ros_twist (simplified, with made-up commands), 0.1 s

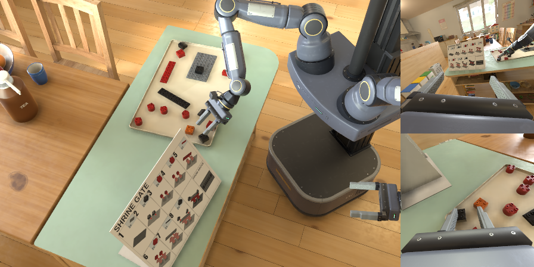R 605 -117 773, 79 4 -61, 4 -100 0, 46. L 385 479 985, 78 -61 -16, -62 -71 -33, 110. Base. Camera 979 804 2220, -20 -52 -83, -89 46 -7

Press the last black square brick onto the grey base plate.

right_twist: {linear: {x: 0.029, y: 0.070, z: -0.005}, angular: {x: -0.02, y: 0.02, z: 0.16}}
right_gripper: {position: 0.046}
left_twist: {linear: {x: 0.000, y: 0.000, z: 0.000}, angular: {x: 0.00, y: 0.00, z: 0.00}}
left_gripper: {position: 0.110}
cmd_vel: {linear: {x: 0.000, y: 0.000}, angular: {z: 0.00}}
